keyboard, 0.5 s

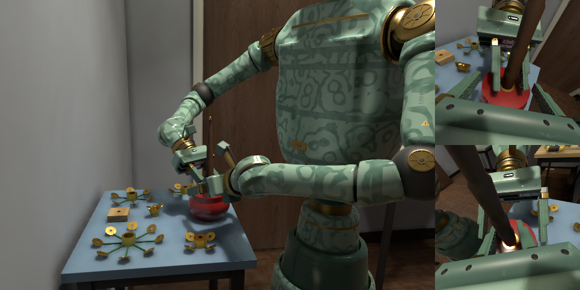R -8 291 778, 59 54 -60, -71 0 -70, 38. L -12 301 778, -46 42 78, 86 1 51, 106. Base. Camera 383, 0 23 97, 100 -2 0

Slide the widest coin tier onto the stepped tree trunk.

R> a36 r33 w36 z3 L> a37 r18 s71 k2 q12 l3 x27
